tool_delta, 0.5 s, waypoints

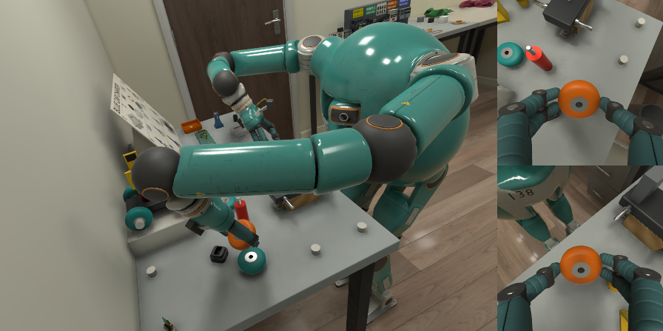R 14 419 732, 49 86 -14, -28 0 -96, 52, tips 0 -35 145, 12 35 147, -12 35 146. L -82 401 379, 29 90 32, 74 0 -67, 52, tips 0 34 145, 12 -35 147, -12 -35 147. Base. Camera 489, -9 54 84, 99 16 0

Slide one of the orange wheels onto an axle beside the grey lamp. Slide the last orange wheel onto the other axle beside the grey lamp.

R516507510480531525485t500518496i500485498m500486498 L550531522517527473485t500482496i500515497m500515497 B500500500
